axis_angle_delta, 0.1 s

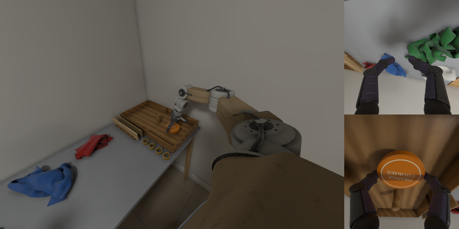R 454 -564 854, 28 0 -96, -1 100 0, 94, tips 0 -57 146, 0 53 147. L 421 238 958, 36 -28 -89, 9 96 -27, 30, tips 0 24 146, 0 -23 146. Base. Head -52 35. Camera 75 -71 1400, 50 -65 -57, -79 -62 0

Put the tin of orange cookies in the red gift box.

right position: -0.1 1.7 5.5; rotation: -0.03 0.13 0.99 6.0; gripper: 7.9; thumb: 0.0 2.0 0.0; index: 0.0 -2.9 -0.2
left position: 0.0 0.0 0.0; rotation: -0.99 0.11 0.04 0.1; gripper: 3.0; thumb: 0.0 0.0 0.1; index: 0.0 0.0 0.0
base: 0.0 0.0 0.0
